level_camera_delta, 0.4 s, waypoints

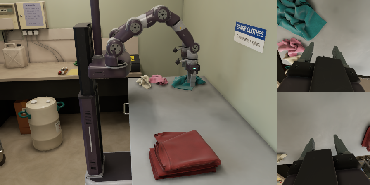R 314 538 1441, -1 100 -1, 8 -1 -100, 66. L 338 538 1784, -1 100 0, 9 0 -100, 66. Base. Camera 1534, -1 38 92, 100 2 0

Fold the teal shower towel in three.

R500500499500500500500 L500500500500500500500 B524586502
